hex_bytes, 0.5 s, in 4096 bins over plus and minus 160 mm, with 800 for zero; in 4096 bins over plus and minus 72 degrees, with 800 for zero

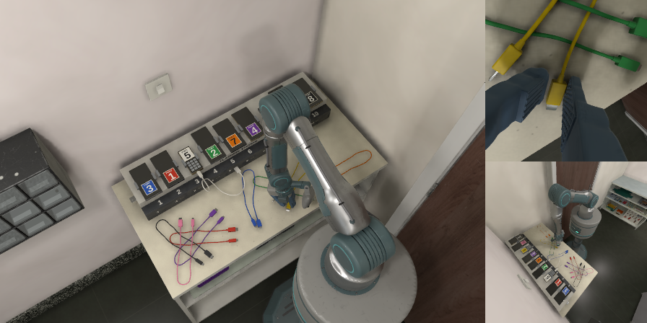R 137 1585 684, 24 97 -2, 94 -24 -24, 20. Base. Camera 2403, -3 88 48, 100 3 0

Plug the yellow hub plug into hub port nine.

8017ED8447FF8087FDC6D800800800
